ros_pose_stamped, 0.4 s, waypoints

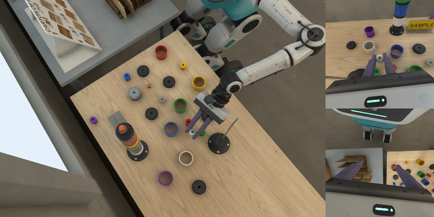R 300 53 298, 0 0 -100, 0 100 0, 128. L 459 615 70, 66 25 -71, 36 -93 0, 27. Base. Camera 632 824 1132, -10 -31 -94, -91 41 -4
right_pose: {position: {x: 0.3002, y: 0.0527, z: 0.2978}, orientation: {x: 0.000, y: -1.000, z: 0.000, w: 0.000}}
right_gripper: {position: 0.1280}
left_pose: {position: {x: 0.4591, y: 0.6151, z: 0.0698}, orientation: {x: -0.908, y: -0.167, z: -0.377, w: 0.070}}
left_gripper: {position: 0.0272}
base: {forward: 0.0000, left: 0.0000, turn_left: 0.000}

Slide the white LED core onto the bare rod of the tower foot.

right_pose: {position: {x: 0.3002, y: 0.0526, z: 0.2975}, orientation: {x: 0.000, y: -1.000, z: 0.000, w: 0.000}}
left_pose: {position: {x: 0.4173, y: 0.5955, z: 0.2060}, orientation: {x: -0.897, y: -0.221, z: -0.372, w: 0.091}}
left_gripper: {position: 0.0219}
